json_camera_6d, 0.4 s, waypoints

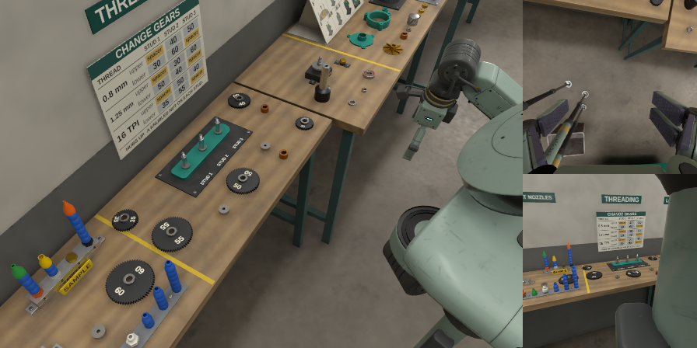R 370 -87 1034, -6 53 85, 44 -75 49, 120. Base. Camera 1015, 0 -65 -76
{"arm": {"position": [0.370, -0.087, 1.034], "rotation": [-0.898, -0.397, 0.188, 0.436, -0.752, 0.495], "gripper": 0.120}, "base": [0.000, 0.000, 0.000]}

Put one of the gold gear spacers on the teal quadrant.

{"arm": {"position": [0.370, -0.087, 1.035], "rotation": [-0.898, -0.397, 0.189, 0.436, -0.751, 0.497], "gripper": 0.120}, "base": [0.087, -0.063, 0.000]}
